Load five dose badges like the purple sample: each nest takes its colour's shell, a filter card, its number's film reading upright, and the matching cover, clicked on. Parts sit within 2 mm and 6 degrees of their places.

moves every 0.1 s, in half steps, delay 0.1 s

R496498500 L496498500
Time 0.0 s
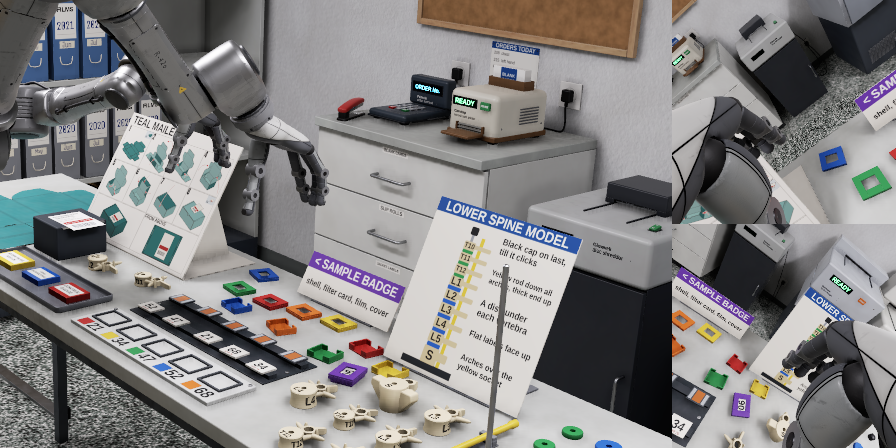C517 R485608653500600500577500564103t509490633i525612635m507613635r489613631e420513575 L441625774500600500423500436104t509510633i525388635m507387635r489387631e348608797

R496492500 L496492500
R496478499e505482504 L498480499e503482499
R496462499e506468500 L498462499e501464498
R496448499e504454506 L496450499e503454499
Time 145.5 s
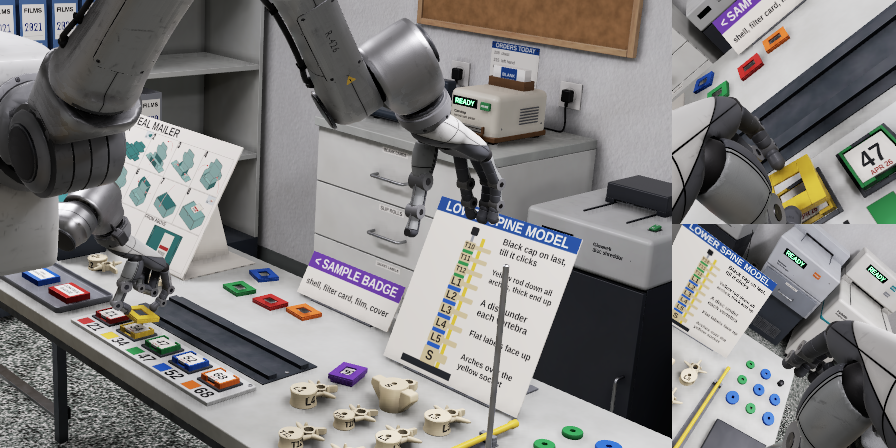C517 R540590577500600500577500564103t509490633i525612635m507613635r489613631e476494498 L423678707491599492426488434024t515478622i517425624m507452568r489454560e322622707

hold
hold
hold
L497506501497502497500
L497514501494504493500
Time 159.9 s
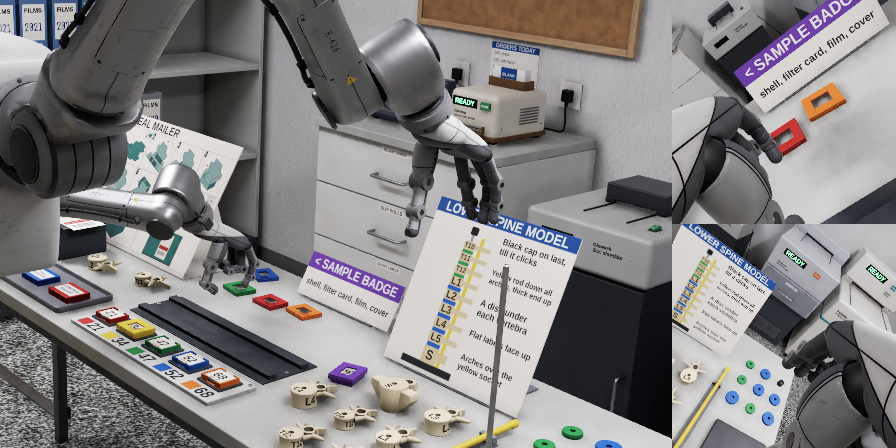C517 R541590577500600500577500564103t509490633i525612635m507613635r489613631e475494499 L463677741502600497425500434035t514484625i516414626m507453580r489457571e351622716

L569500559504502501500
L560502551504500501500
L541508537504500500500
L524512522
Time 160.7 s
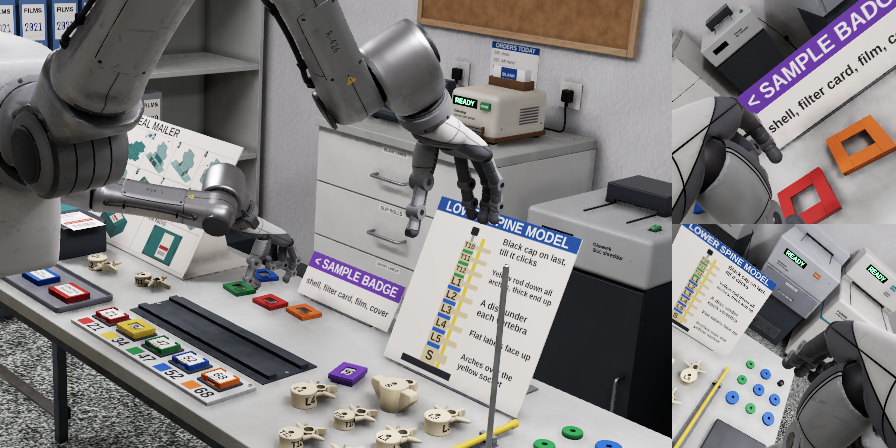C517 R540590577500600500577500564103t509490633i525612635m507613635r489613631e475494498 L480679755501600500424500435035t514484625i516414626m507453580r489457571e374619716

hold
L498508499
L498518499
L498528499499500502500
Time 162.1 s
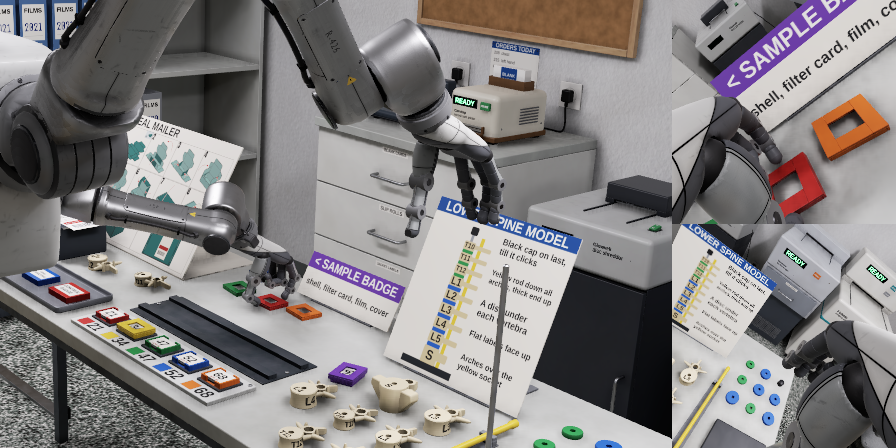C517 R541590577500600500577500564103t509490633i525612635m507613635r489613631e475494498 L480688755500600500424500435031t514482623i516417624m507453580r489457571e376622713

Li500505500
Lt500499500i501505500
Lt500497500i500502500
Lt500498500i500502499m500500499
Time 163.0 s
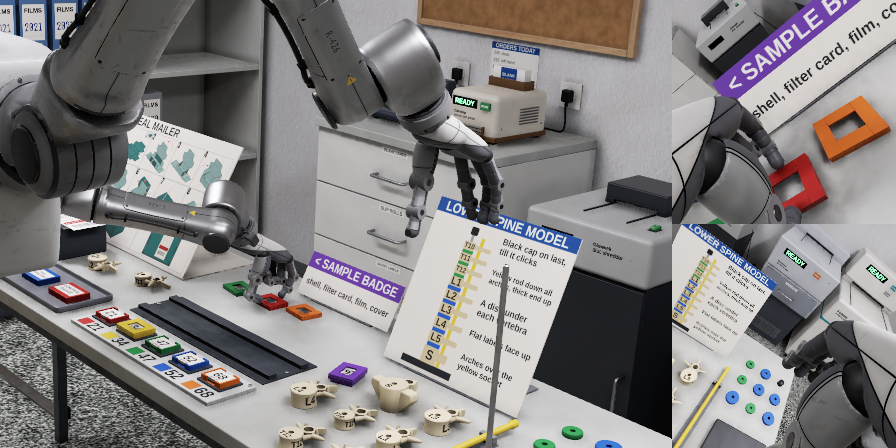C517 R541590577500600500577500564103t509490633i525612635m507613635r489613631e475494498 L479687755500600500424500435024t515479622i518424623m507453577r489457568e376622714

L487460495t500493499i500507499m500500497r500499498
L475450488499500502500i501508498r500499498
L449454476497500503500t500492499i501509498m500500497r500499498
L426466465t501490498i502510497r500499498
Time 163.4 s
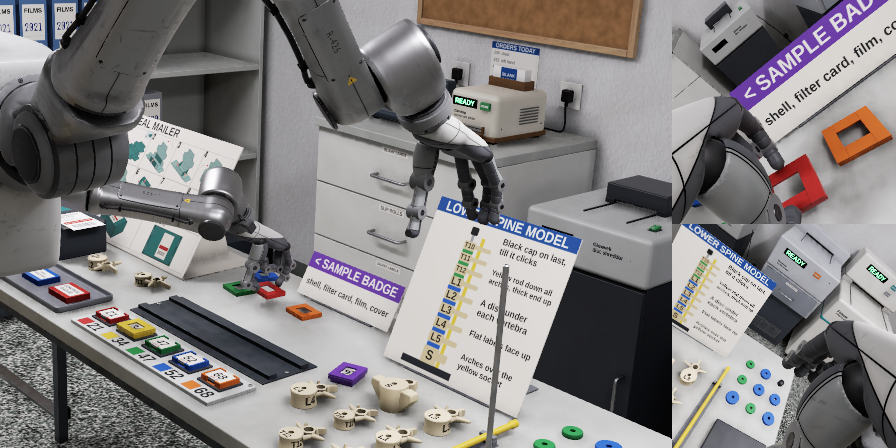C517 R541590577500600500577500564103t509490633i525612635m507613635r489613631e475494498 L477679754500600500424500435024t515478622i517424624m507452573r489455566e372619716

L411484459495498502500t501489498i502511497m500500498r500499498
L403494456494498504500t501488497i502511496m500499498r500499498e411494504
L403500456494500504500t501487497i501512496m500499498r500499498e409490501
L404502454494500504500t501487497i501513495m500499498r500500498e411490498
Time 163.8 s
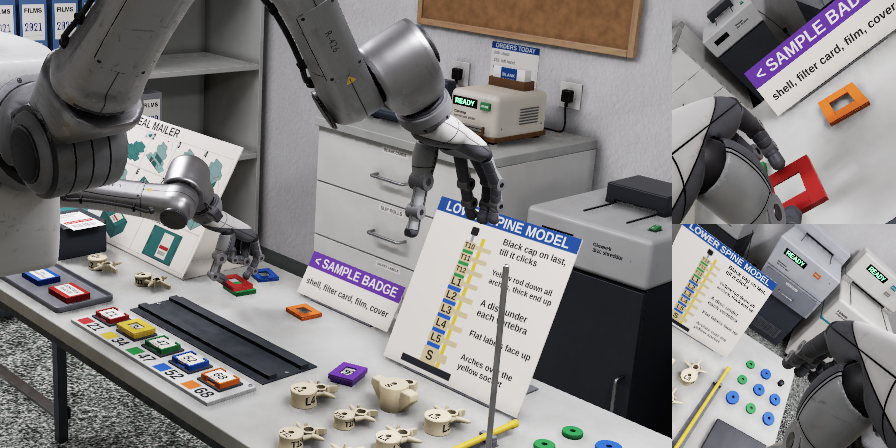C517 R540590577500600500577500564103t509490633i525612635m507613635r489613631e475494498 L460675746498600497425497434024t515478622i518425624m507452571r489454563e353619718

L402502454494498504500t501487497m500500498r500500498e413488492
L402500454494498504500t501487497
L402500454494500504500t501487497
L402502454494500504500t501487497
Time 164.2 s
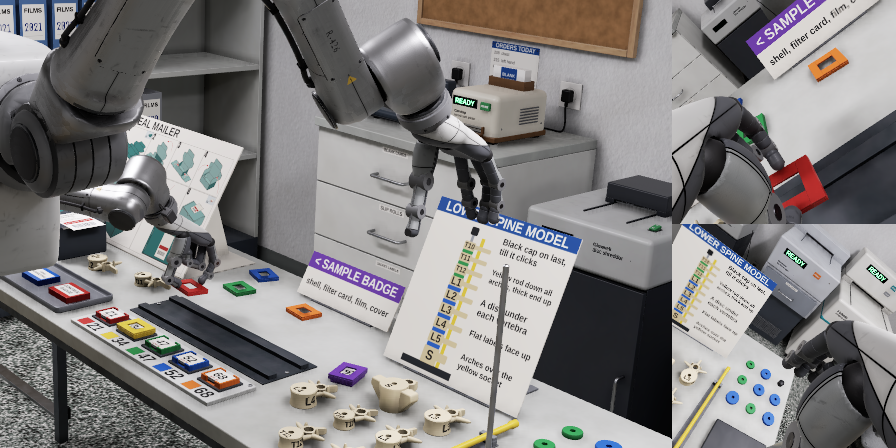C517 R540590577500600500577500564103t509490633i525612635m507613635r489613631e475494498 L440675736496600494425493434024t515478622i517424624m507452568r489454561e333616717

L403502456494500504500t501487497
L407502458t501487497
L418506462497500503500t501487497
L435508468497498503500t501487497
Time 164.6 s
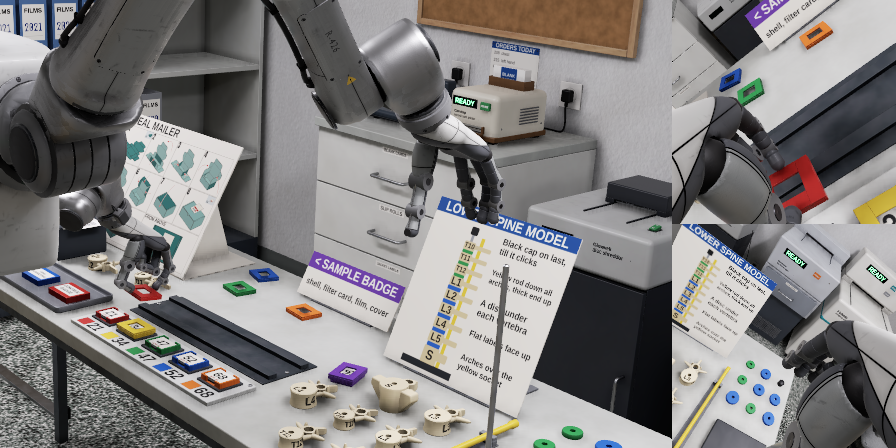C517 R540590577500600500577500564103t509490633i525612635m507613635r489613631e476494498 L419675727494599491426490434024t515478622i517424624m507452568r489454560e315611712

L457512479t501487497e469484490
L476514489497500501500t501487497
L490510494t501487497
Lt501487497
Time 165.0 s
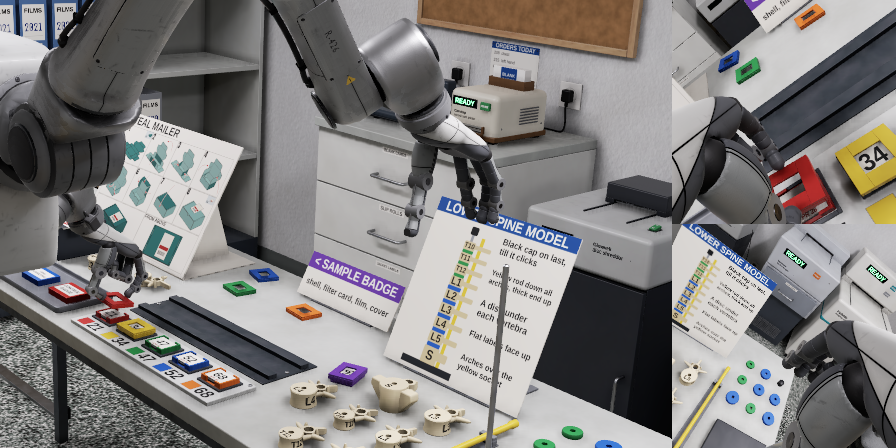C517 R540590577500600500577500564103t509490633i525612635m507613635r489613631e476494498 L409677722493599490426488434024t515478622i517424624m507452568r489454560e306608709

Lt501487497
Lt501487497
L498500499t501487497
L498504499500502500500t501486497
L499510497501504498500
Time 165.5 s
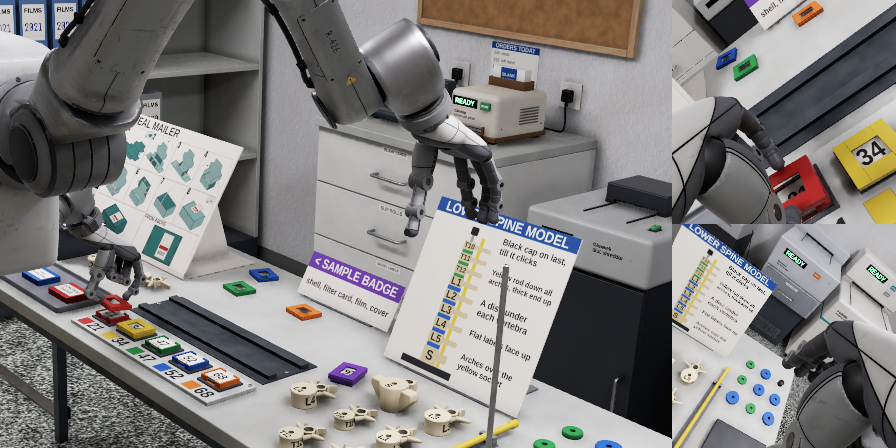C517 R540590577500600500577500564103t509490633i525612635m507613635r489613631e476494498 L409678722493599489426488434024t515478622i517424624m507452568r489454560e306608709

L499514497
L498514499
L495508502499500497500
L490504503495500496500
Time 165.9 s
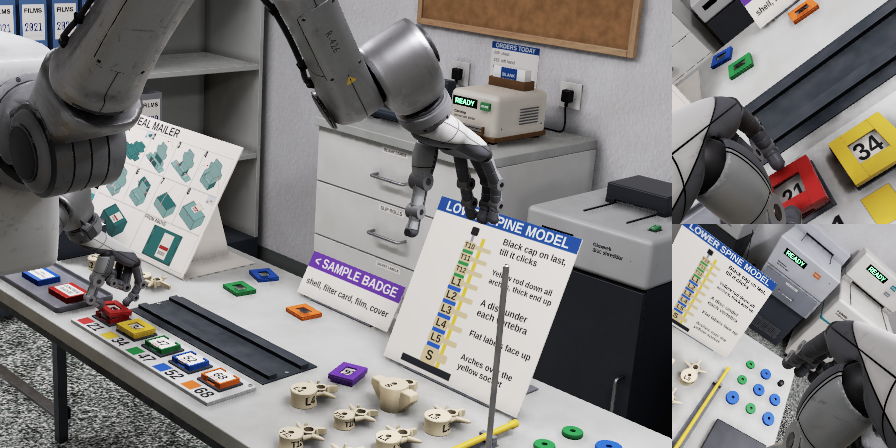C517 R540590577500600500577500564103t509490633i525612635m507613635r489613631e476494498 L409681722494599489425488435024t515478622i517424624m507452568r489454560e306609708

L489502500494500493500
L493500497495500492500
L493502495502500490500
L496504494509500488500t501487497
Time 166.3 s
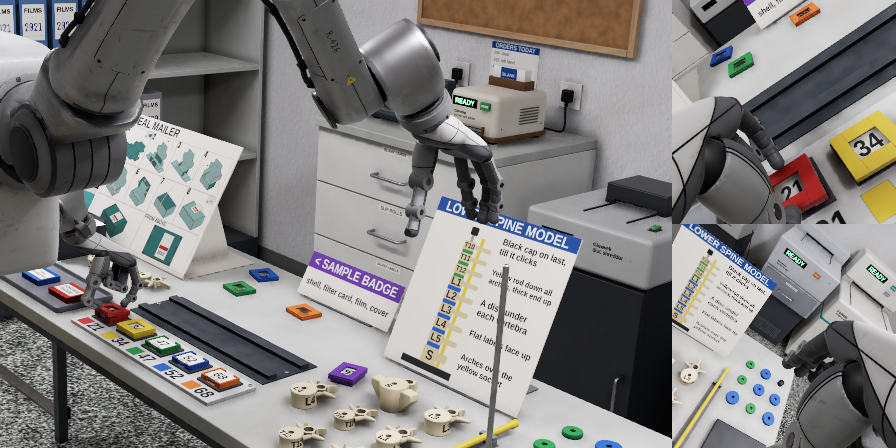C517 R540590577500600500577500564103t509490633i525612635m507613635r489613631e476494498 L408682722499599486424490436024t515478622i517424624m507452568r489454560e303608707

L498508495511500487500
L500508496511500489500
L499504497507500492500
hold
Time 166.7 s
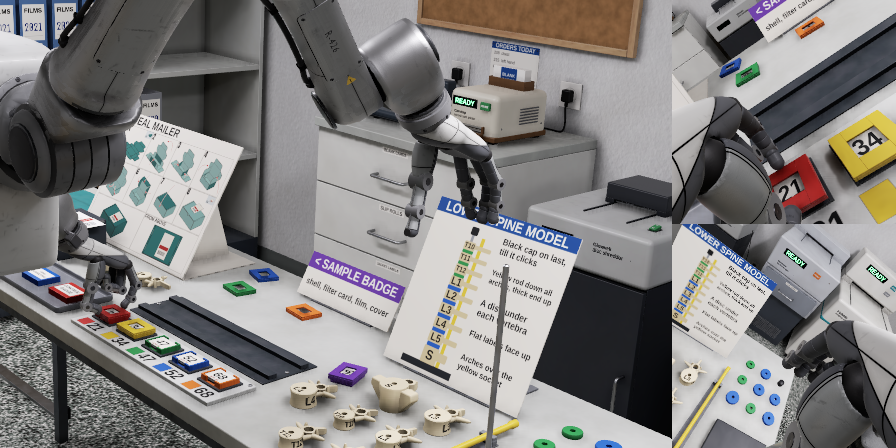C517 R540590577500600500577500564103t509490633i525612635m507613635r489613631e476494498 L408683721507600493424501435024t515478622i517424624m507452568r489454560e300612701

hold
L500508500t501486497i502515495
L500512500t501485497
L500518500t501485496
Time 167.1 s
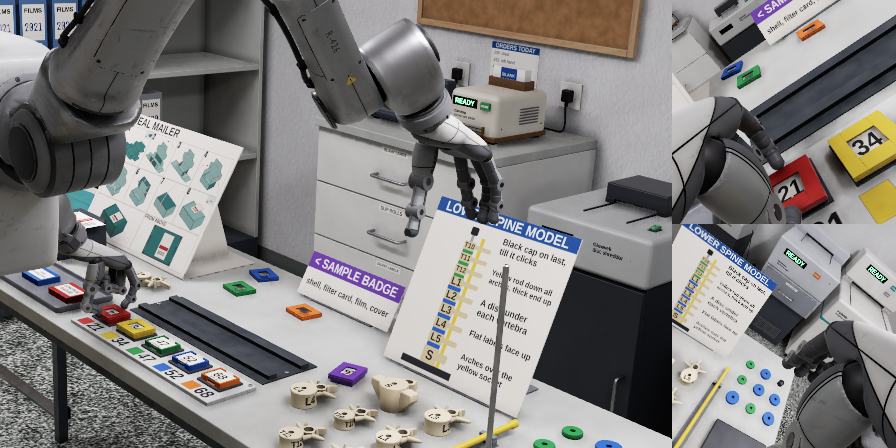C517 R540590577500600500577500564103t509490633i525612635m507613635r489613631e476494498 L408683722508600494424502435024t515478622i517424624m507452568r489454560e299613700

L500524500t501485496
L498526499t501485497i502515495
L496528499t501484498
L496528499t501484498
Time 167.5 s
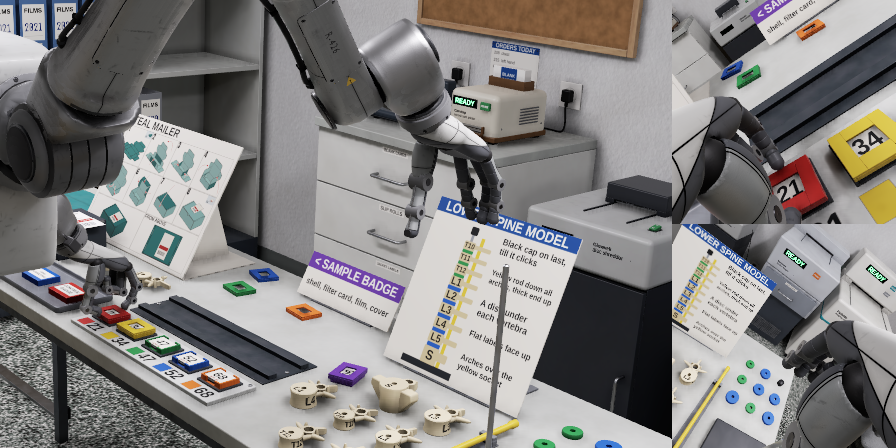C517 R540590576500600500577500564103t509490633i525612635m507613635r489613631e476494498 L408684722508600495424503435025t515480621i517425622m507452568r489454560e300614699

L496526499t501483498
L496516499t501483498
L496506499t501483499
L496498499t501483498i502514496
L496492499t501484498
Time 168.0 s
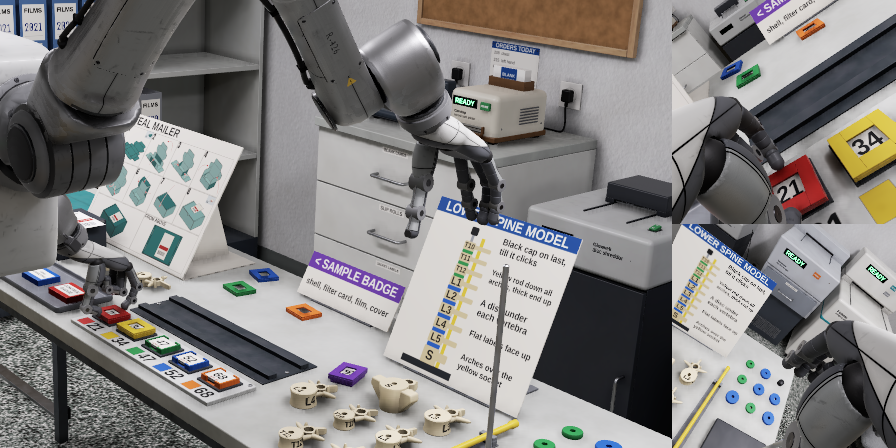C517 R540590577500600500577500564103t509490633i525612635m507613635r489613631e476495498 L408684722508600494424502435025t515480621i517425623m507452568r489454560e300614699

L498486499t501484497
L498482499t501485497i502515495
L498486499t501485496
Lt501485496i503515494
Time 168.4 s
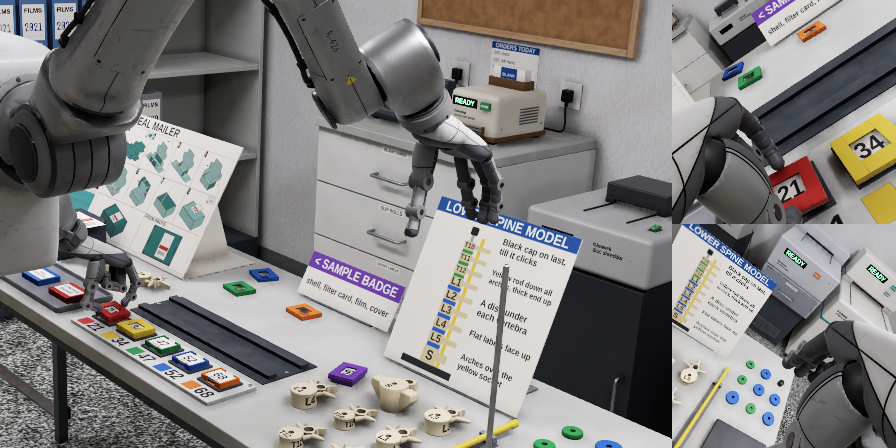C517 R540590577500600500577500564103t509490633i525612635m507613635r489613631e476494499 L408682722508600494424502435024t515479623i517425624m507452568r489454560e299612700

Lt501485496
Lt501485496
Lt501485496
L499500497500498500500t501485496
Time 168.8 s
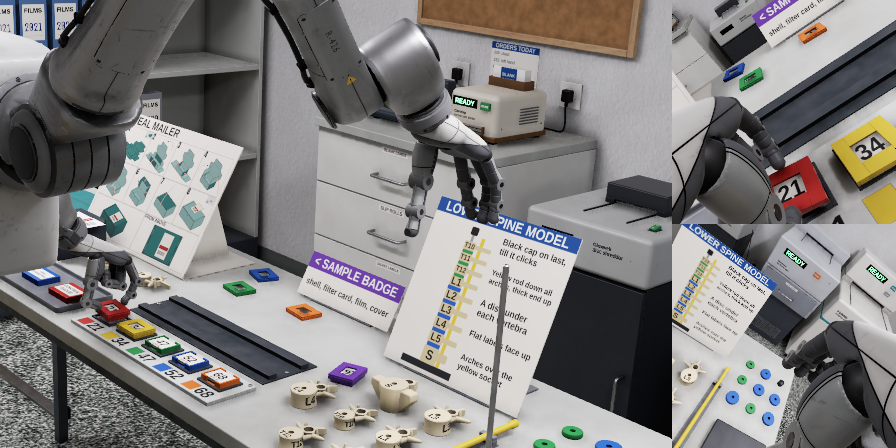C517 R540590577500600500577500564103t509490633i525612635m507613635r489613631e476494498 L408681722508600494424502435024t515479622i518425624m507452568r489454560e299612700

L501504496500494500500t501485496
L501506496500492500500t501485496
L501508498t501485496
L498508499500498500500t501485496
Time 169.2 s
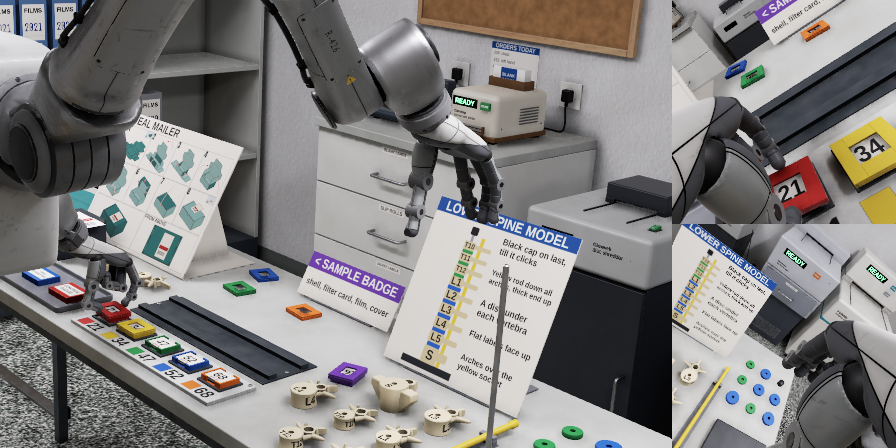C517 R540590577500600500577500564103t509490633i525612635m507613635r489613631e476494498 L408682722508600494426502433024t515479622i518425624m507452568r489454560e299614699

L498506499t501485496
L497502501t501485496
Lt501485496
L498500499t501485497
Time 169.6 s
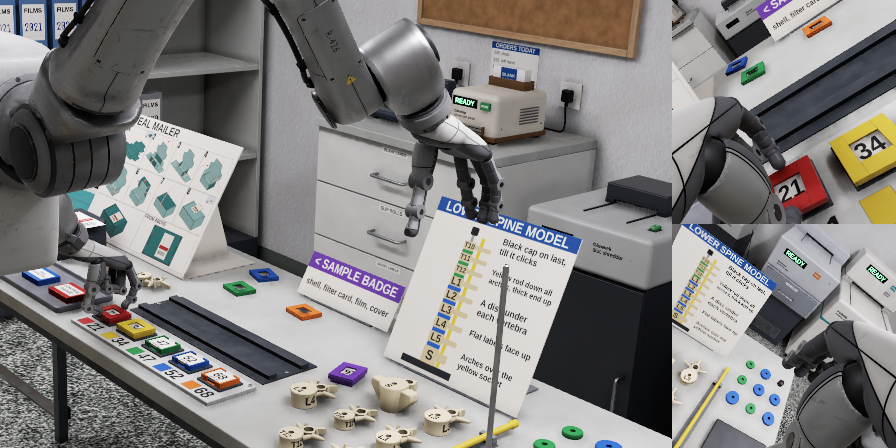C517 R540590577500600500577500564103t509490633i525612635m507613635r489613631e476494498 L408684722508599494427502432024t515479622i518425624m507452568r489454560e300615698

Lt501485497
Lt501485497
Lt501490498i501510497
Lt500498499i500502499
Lt500501500i500499500
hold
Lt500502500i500498500
hold
Lt499504502i499496500
Lt499506504i499491502m500501504r500501504
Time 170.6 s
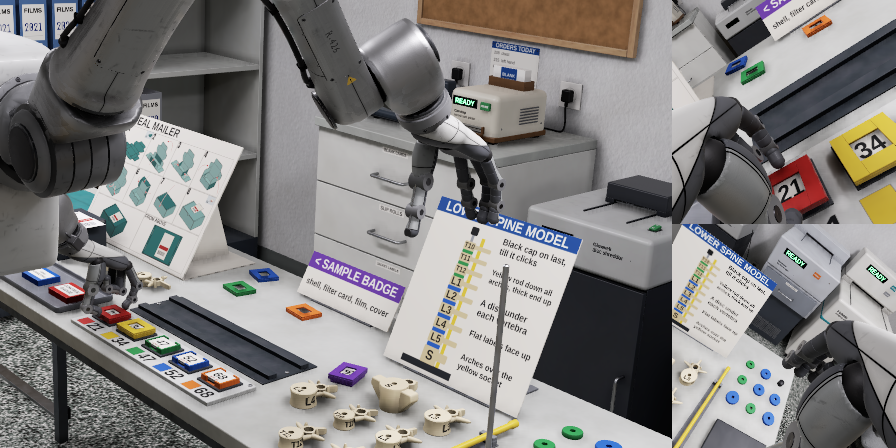C517 R540590577500600500577500564103t509490633i525612635m507613635r489613631e476494498 L408684722508600494427501432027t515481622i518423624m507452568r489454560e300615698

Lt499503503i499492503m500502508r500503507
Lm500502508r500503507
Lt500499499m500500507r500501506
L498496499i499500500r500500504
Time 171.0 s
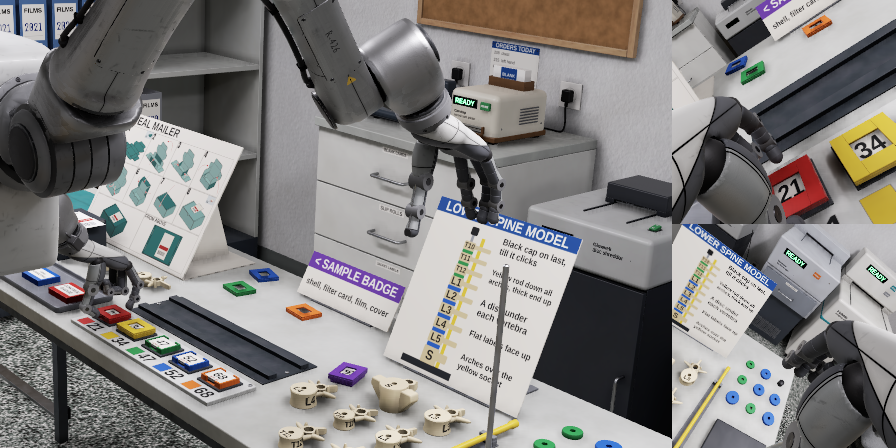C517 R540590577500600500577500564103t509490633i525612635m507613635r489613631e476494498 L408684722508600494427501432034t514485626i517414626m507454575r489457567e300615698

L498490499m500499503
L502478501e501484515
L512468509r500500501
L533468530502502501500
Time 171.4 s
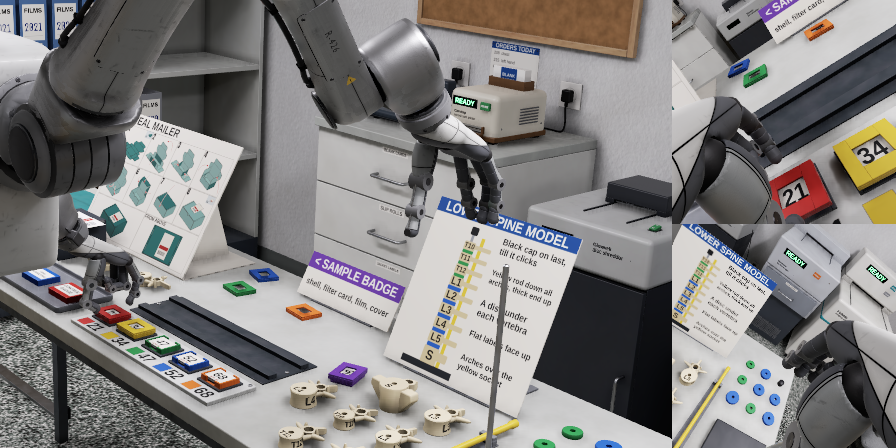C517 R540590577500600500577500564103t509490633i525612635m507613635r489613631e476494499 L409681722508600494427502432034t514484625i516414626m507453580r489457571e299614700

L555472551501504503500
L568484563501506503500
L575492567503506503500
L576494570504506501500
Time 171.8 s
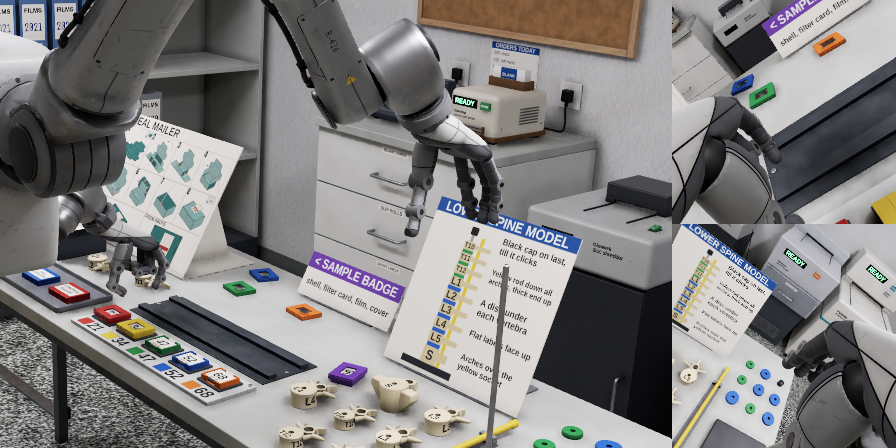C517 R541590577500600500577500564103t509490633i525612635m507613635r489613631e476494499 L421677733506600494425501434034t514484625i516414626m507453580r489457571e309612709

L574494569504506501500
L575496568504506501500
L575496568505508504500e587494536
L574496569505508504500e590492533
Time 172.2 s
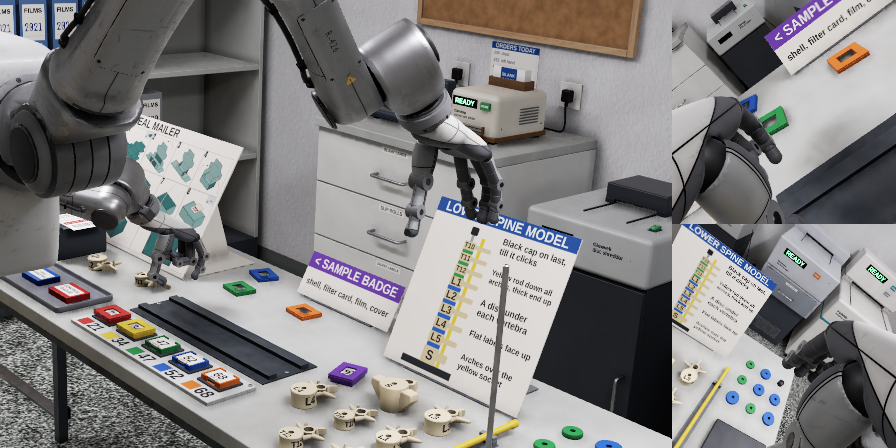C517 R540590577500600500577500564103t509490633i525612635m507613635r489613631e475494498 L438676748503600496422500438034t514484625i516414626m507453580r489457571e327613717

L574496569506506502500e591494525
L573498567504506501500e593494519
L570500563504506501500e593492515
L558502555504504501500
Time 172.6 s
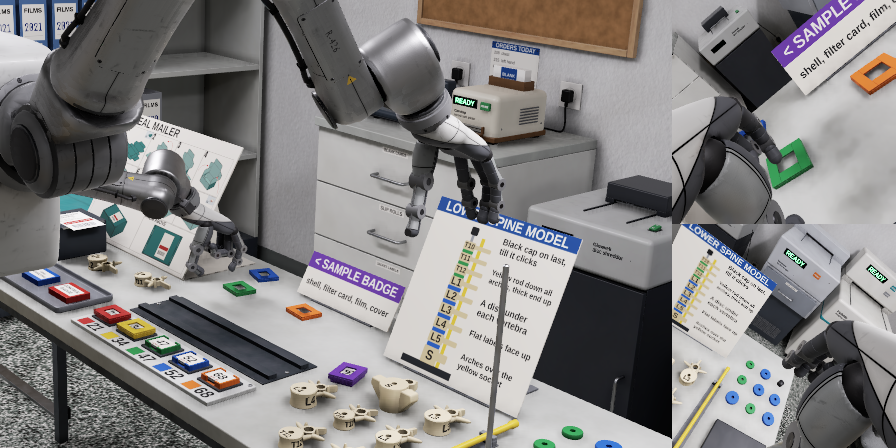C517 R541590577500600500577500564103t509490633i525612635m507613635r489613631e475494498 L454676764501600498418499442034t514484625i516414626m507453580r489457571e347611723

L545504543504502500500
L527510525504502500500
L513514511
L502508505
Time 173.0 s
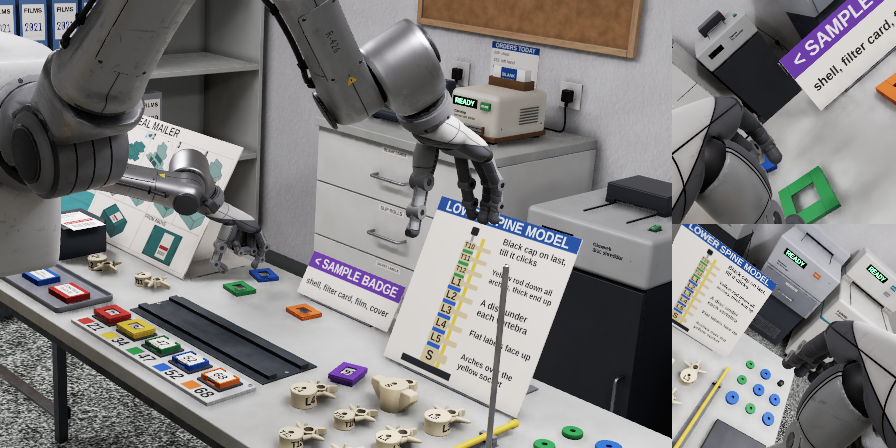C517 R541590577500600500577500564103t509490633i525612635m507613635r489613631e475494498 L463678772500600500417500444034t514484625i516414626m507453580r489457571e361610724

hold
hold
L499500497
hold
